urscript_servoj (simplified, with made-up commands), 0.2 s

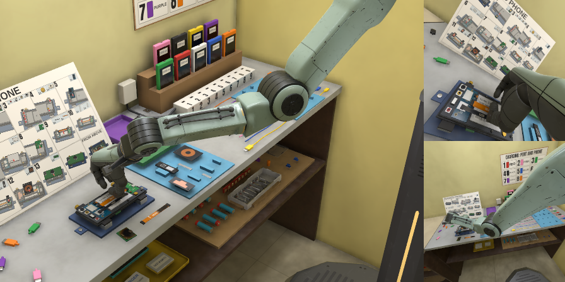R joints -56 34 56 -39 -74 72, 557 491 42, 8 -1 -100, 98 -18 8, 3, tips 22 40 129, 24 73 130, 8 52 89, -13 48 80. Torso joints 682. Camera -282 1248 874, 48 -70 -52, -82 -57 1
servoj([-0.9776, 0.5942, 0.9714, -0.6822, -1.2980, 1.2615])
rq_move(248)
set_thumb([0.022, 0.040, 0.129])
set_index([0.024, 0.073, 0.130])
set_middle([0.008, 0.052, 0.089])
set_ring([-0.013, 0.048, 0.080])
set_torso([0.682])

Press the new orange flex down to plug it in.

servoj([-0.9760, 0.5950, 0.9551, -0.6844, -1.2842, 1.2704])
rq_move(247)
set_index([0.023, 0.073, 0.131])
set_ring([-0.013, 0.049, 0.080])
